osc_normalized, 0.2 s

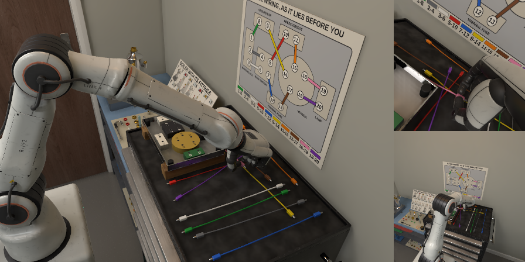R 691 -22 24, 1 14 -99, 98 17 3, 0, tips 24 52 154, 26 80 156, 9 62 94, -14 60 84, -31 58 76. Base. Camera 238 -651 740, 34 72 -60, 91 -42 0

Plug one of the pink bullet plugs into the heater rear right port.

[-0.058, -0.134, -0.012, -0.001, 0.002, 0.139, 1.00, 0.000, 0.000, 0.000, -0.001, -0.007, 0.004, 0.000, 0.000, 0.000, 0.000, 0.000, 0.000, 0.000, 0.000, 0.000, 0.000, 0.000, 0.000]
